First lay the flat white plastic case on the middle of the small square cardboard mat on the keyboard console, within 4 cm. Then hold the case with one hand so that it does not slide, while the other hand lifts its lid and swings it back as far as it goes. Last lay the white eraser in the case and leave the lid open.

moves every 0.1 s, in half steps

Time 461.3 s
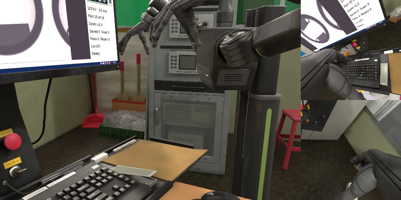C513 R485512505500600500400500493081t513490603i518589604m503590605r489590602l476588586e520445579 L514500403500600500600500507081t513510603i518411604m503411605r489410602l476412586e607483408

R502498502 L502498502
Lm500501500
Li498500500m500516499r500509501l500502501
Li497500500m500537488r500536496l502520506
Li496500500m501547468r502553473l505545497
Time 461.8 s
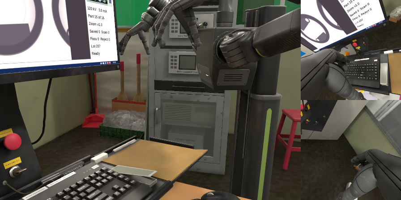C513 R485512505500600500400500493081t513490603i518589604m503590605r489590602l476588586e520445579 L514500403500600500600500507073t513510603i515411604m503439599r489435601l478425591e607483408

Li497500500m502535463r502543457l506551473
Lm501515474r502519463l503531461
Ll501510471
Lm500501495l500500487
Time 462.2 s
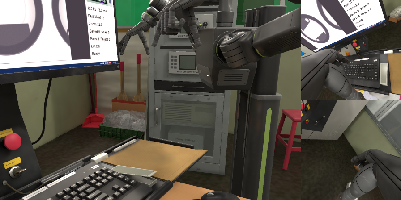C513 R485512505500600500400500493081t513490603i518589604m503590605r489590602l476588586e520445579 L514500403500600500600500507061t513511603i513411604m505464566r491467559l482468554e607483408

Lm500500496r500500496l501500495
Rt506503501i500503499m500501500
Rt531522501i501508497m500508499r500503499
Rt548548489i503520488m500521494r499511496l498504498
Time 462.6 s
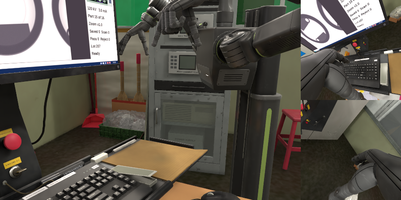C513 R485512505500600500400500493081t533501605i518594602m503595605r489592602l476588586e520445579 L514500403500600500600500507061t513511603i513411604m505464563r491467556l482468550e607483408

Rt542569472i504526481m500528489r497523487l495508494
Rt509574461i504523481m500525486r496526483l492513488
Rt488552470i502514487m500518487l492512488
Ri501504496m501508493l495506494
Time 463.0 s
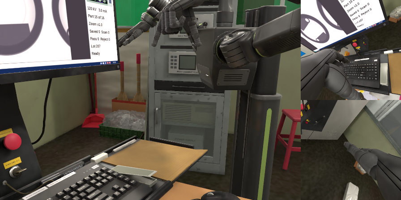C513 R485512505500600500400500493029t556581566i522617585m503626589r486619585l469599577e520445579 L514500403500600500600500507061t513511603i513411604m505464563r491467556l482468550e607483408

Ri501502498m501501499r500503497l498502497
Rt493499504i501494505m500475515r500491508l499499501
Rt492492510i502486511m500429511r503450518l502479511
Rt486486513i502479514m501413475r505417495l509444504
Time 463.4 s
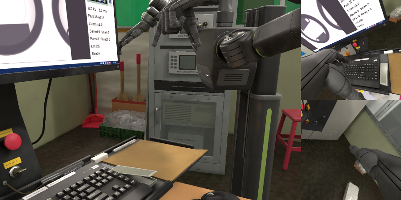C513 R485512505500600500400500493000t545580572i524608594m504575605r488587601l469586585e520445579 L514500403500600500600500507061t513511603i513411604m505464563r491467556l482468550e607483408

Rt481485510m501438452r506427458l513436476
Rt485489506r502463449l509459460
Rt493496500i500494503l506487468
Rt498498500m500500494l503500488
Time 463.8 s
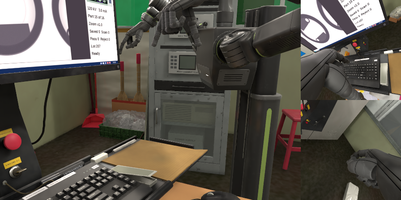C513 R485512505500600500400500493000t528568579i525594601m505533557r492531551l481531550e520445579 L514500403500600500600500507061t513511603i513411604m505464563r491467556l482468550e607483408

Rt500498500m500501496r500501497l501501496
Rl500501496 L499508504500496500500t500494501i500505501e503490506
L493526507500490500500t500489501i500511501e505484509
Rl500500499 L483554510500478498500t500488501i500513501
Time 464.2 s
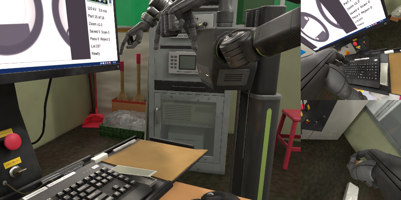C513 R485512505500600500400500493000t528566579i525592602m505534554r492532549l481532546e520445579 L513503403500600500599500510048t513502604i513420605m505464563r491467556l482468550e607482409

L474580513500468498500t500488500i500513500
L466604516498460498500t500497500i500502500
L460618517498454498500t500485500i500515500m500500498r500499498l500499499
L458624520498452498500t500496500i500503500m501500500r500500499l500499500
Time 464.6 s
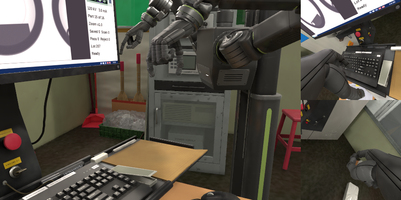C513 R485512505500600500400500493000t528566579i525592602m505534554r492532549l481532546e520445579 L508519405503600500595498533029t513490605i513433606m505463562r491466555l482467550e605477410

L458626521500452498500t500497500i500502500
L458628521500450498500t500501500m500500501l500500501
L458628520500450498500
L456628520498450498500
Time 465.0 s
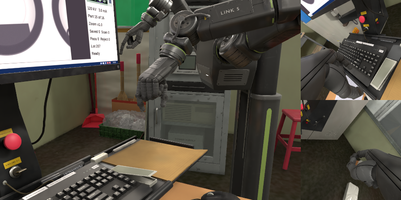C513 R485512505500600500400500493000t528566579i525592602m505534554r492532549l481532546e520445579 L501540408505600501582495557030t513490605i513431606m505464562r491467555l482467550e592478404

L456626520498450498500e392598445
L464606517498456500500e404600460
L475576511498468500500e434580474
L487548508498480500500e462560485
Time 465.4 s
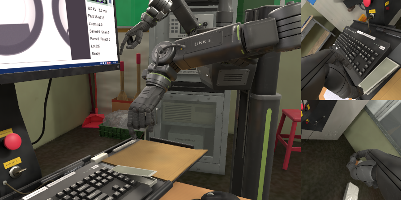C513 R485512505500600500400500493000t528566579i525592602m505534554r492532549l481532546e520445579 L495557411506600501567495574030t513490605i513431606m505464563r491467555l482467550e577492397

L493532507498486500500e473544491
L493526507500490500500e481542492
L493526505500490500500e481546494
R500500502 L491524505500490500500e481548496
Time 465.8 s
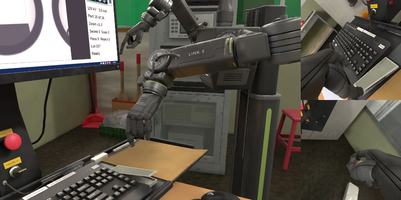C513 R485512505500600500400500493000t528566579i525592602m505534554r492532549l481532546e520444579 L493562411506600502562495578030t513490605i513431606m505464563r491467555l482467550e573499396

L492524503498490500500e480536499
L492524503498490498500e474520499
L492528503500488498500e456462506
L491536505500484498500e435426512
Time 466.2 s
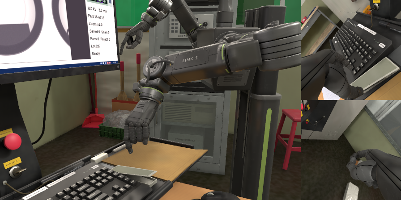C513 R485512505500600500400500493000t528566579i525592602m505534554r492532549l481532546e520445579 L492566411507600501557495582030t513490605i513431606m505464563r491467555l482467550e569502396

L489532509500488500500e437430514
Le459462509
hold
hold
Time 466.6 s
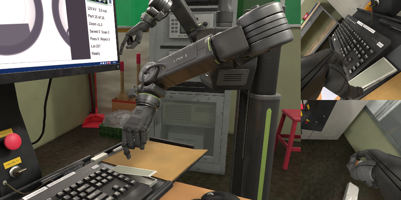C513 R485512505500600500400500493000t528566579i525592602m505534554r492532549l481532546e520445579 L490570412506600501554495584030t513490605i513431606m505464563r491467555l482467550e561493398

hold
hold
hold
hold
L504498503
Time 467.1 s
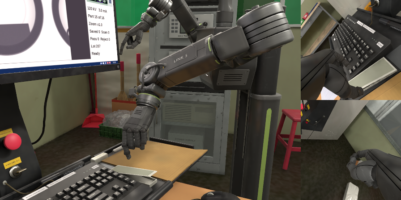C513 R485512505500600500400500493000t528566579i525592602m505534554r492532549l481532546e520445579 L490570412506600502554495584030t513490605i513431606m505464563r491467555l482467550e561493398

L504496503
hold
hold
hold
L511508493e508496499
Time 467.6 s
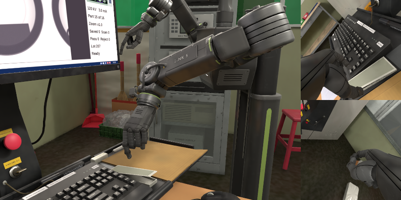C513 R485512505500600500400500493000t528566579i525592602m505534554r492532549l481532546e520445579 L491570413506600502554495584030t513490605i513431606m505464563r491467555l482467550e561494398

L520520483498502502500e512494500
L529534474496506502500e518490500
L536540469496506502500e516484502
L535540471496506502500e516488500
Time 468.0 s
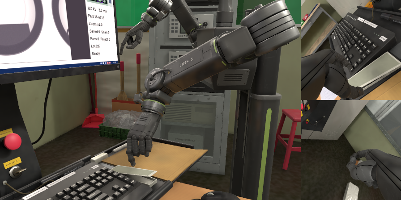C513 R485512505500600500400500493000t528566579i525592602m505534554r492532549l481532546e520445579 L494574409505600500555497583030t513490605i513431606m505464563r491467555l482467550e564492398

L527534478e508496501
L519528488
L511524495498502500500
L506514501
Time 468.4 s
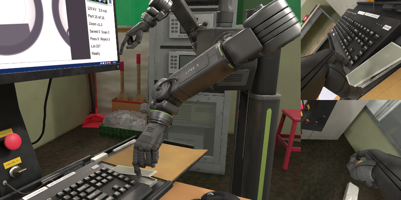C513 R485512505500600500400500493000t528566579i525592602m505534554r492532549l481532546e520445579 L497580406505600499557498582030t513490605i513431606m505464563r491467555l482467550e565492397

L505506505
L507500509
L509500511
L510498513
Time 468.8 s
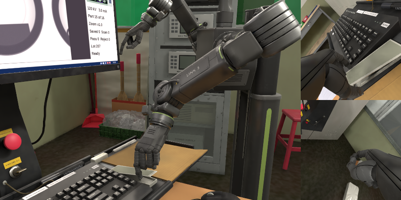C513 R485512505500600500400500493000t528566579i525592602m505534554r492532549l481532546e520445579 L498581407505600499557498582030t513490605i513431606m505464563r491467555l482467550e565493397

L508498513
hold
L503498506
L495496505
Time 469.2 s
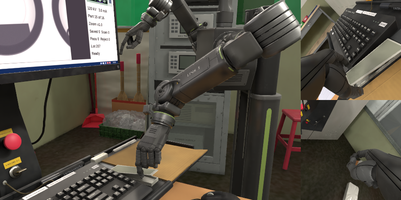C513 R485512505500600500400500493000t528566579i525592602m505534554r492532549l481532546e520445579 L499581408504600499557498582030t513490605i513431606m505464563r491467555l482467550e565493397

L484494504500498500500
L473494510502496500500e482522498
L464496517502494498500e454500504
L459496525504494498500e433478513
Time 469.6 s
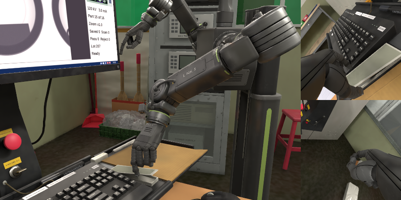C513 R485512505500600500400500493000t528566579i525592602m505534554r492532549l481532546e520445579 L495580409505600499556498583030t513490605i513431606m505464563r491467555l482467550e563496397

L455498530504494498500
L457498530504494499500
L465498527
L478498519
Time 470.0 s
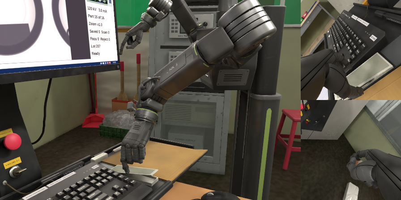C513 R485512505500600500400500493000t528566579i525592602m505534554r492532549l481532546e520445579 L488580413506600501553495585030t513490605i513431606m505464563r491467555l482467550e551491400

L489498509502498500500
hold
hold
L502498502
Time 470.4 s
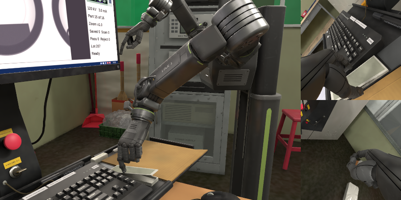C513 R485512505500600500400500493000t528566579i525592602m505534554r492532549l481532546e520445579 L487580415507600502552495585030t513490605i513431606m505464563r491467555l482467550e549490401

hold
L502502502
L502510502
L502516504
L505518505498502502500
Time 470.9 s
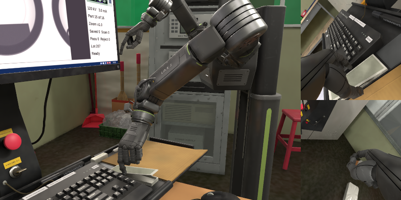C513 R485512505500600500400500493000t528566579i525592602m505534554r492532549l481532546e520445579 L487582415507600502552495585030t513490605i513431606m505464563r491467555l482467550e548491401

L505518505
L505516507
L505514507502500500500
L505512505504500498500
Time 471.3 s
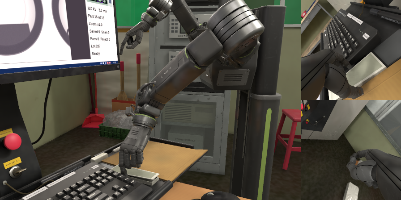C513 R485512505500600500400500493000t528566579i525592602m505534554r492532549l481532546e520445579 L488585416506600502553495585030t513490605i513431606m505464563r491467555l482467550e546492402

L502508502507500495500
L502506500509500495500i499500500
L500502498509498495500t500494500i500501500
L499502496t500489500i500500499
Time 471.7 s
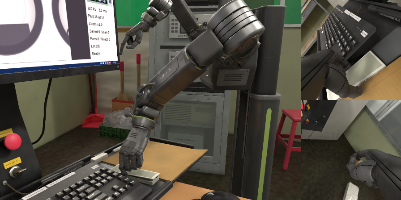C513 R485512505500600500400500493000t528566579i525592602m505534554r492532549l481532546e520445579 L488586416509599507552490585026t513487605i513432605m505464563r491467555l482467550e546492402

L497500494t500496499i500505499m500500499l500500499
Lt500496499i500508499m500500497r500500498l500500498
Lt500496499i500508500
Lt501494499m500500497r500500497l501500498
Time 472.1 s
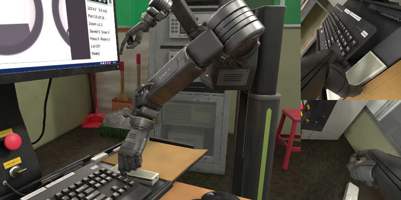C513 R485512505500600500400500493000t528566579i525592602m505534554r492532549l481532546e520445579 L487586415509599508552489585024t513486604i512436605m505463560r492467554l482467549e546492402

Lt501493499i501505500m500500497l501500498
Lt500494499r500500498
Lm500500498r500499498l500500498
L502498502
hold
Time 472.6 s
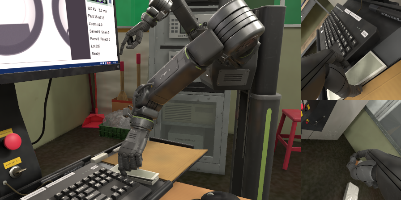C513 R485512505500600500400500493000t528566579i525592602m505534554r492532549l481532546e520445579 L487586415509599508552489585023t513486604i513436605m505463557r492466551l482467546e546492402

L502496502
L500494502m500500499r500499499l500499499
L500492500
L500488500
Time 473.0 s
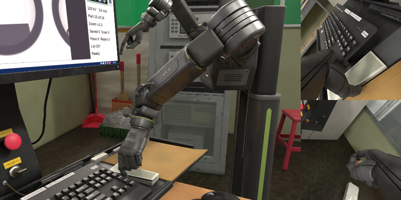C513 R485512505500600500400500493000t528566579i525592602m505534554r492532549l481532546e520445579 L487586415509599508552489585023t513485604i513435605m505463556r492465550l482466545e547492401

L500478502
L503466506
L503458508
L503454508
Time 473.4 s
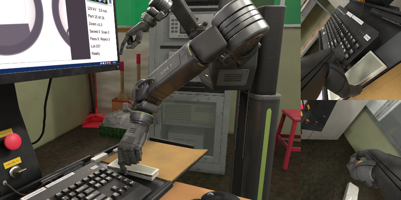C513 R485512505500600500400500493000t528566579i525592602m505534554r492532549l481532546e520445579 L487581415509599508552489585023t512485604i513435605m505463556r492465550l482466545e549491401

L503466506502502498500
hold
hold
L502496502500500500500
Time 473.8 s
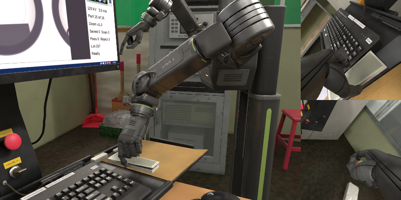C513 R485512505500600500400500493000t528566579i525592602m505534554r492532549l481532546e520445579 L487577416510599508552487584023t512485604i513435605m505463556r492465550l482466545e551490401

hold
hold
L502498504500506500500
L503498508500514500500
L505500511500524500500
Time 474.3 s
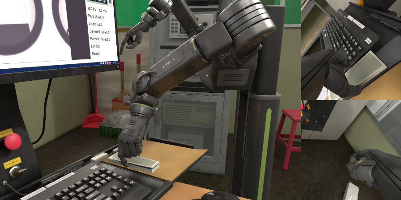C513 R485512505500600500400500493000t528566579i525592602m505534554r492532549l481532546e520445579 L487577416511599508555487583023t512485604i513435605m505463556r492465550l482466545e552490400

L508500515500534500500
L510500519500542500500
L513500521500546500500
L513500521502548500500
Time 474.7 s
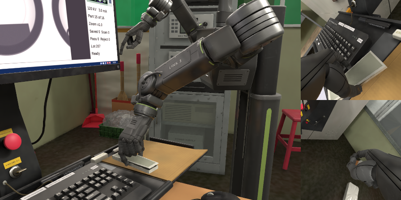C513 R485512505500600500400500493000t528566579i525592602m505534554r492532549l481532546e520445579 L489578418512599506571487570023t512485604i513435605m505463556r492465550l482466545e557492399

L513500521502548500500
L511498521502548500500t501494499
L511498521502548500500e526504497
L511500521502548500500
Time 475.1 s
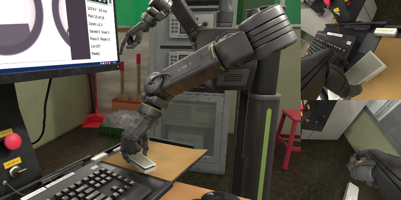C513 R485512505500600500400500493000t528566579i525592602m505534554r492532549l481532546e520445579 L490578421514599503587486548023t513485604i513435605m505463556r492465550l482466545e563495397

L513500521502550500500
L513500521500550500500
L513498521500548500500
L513498521502548500500
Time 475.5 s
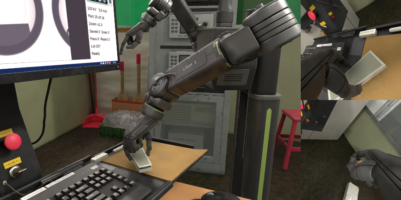C513 R485512505500600500400500493000t528566579i525592602m505534554r492532549l481532546e520445579 L492578424514599500597486522023t513485604i513435605m505463556r492465550l482466545e564491398

L512500519502548500500
L512500519502548500500
L513500521502548500500
L513498521502548500500
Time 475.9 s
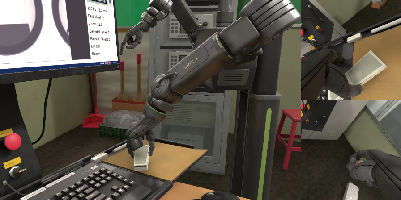C513 R485512505500600500400500493000t528566579i525592602m505534554r492532549l481532546e520445579 L494578427514599497599486495023t513485604i513435605m505463556r492465550l482466545e563485399

L513500521502548500500
L513500521500548500500
L513500521500550498500
L513500521502550498500
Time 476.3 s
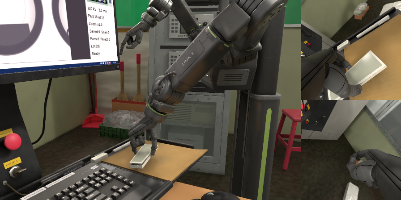C513 R485512505500600500400500493000t528566579i525592602m505534554r492532549l481532546e520445579 L496579430513599493594485468023t513485604i513435605m505463556r492465550l482466545e557476404

L511500521502548500500
L511500521502548500500
L511500523502548500500e418460567
L513500523502548500500e434476553
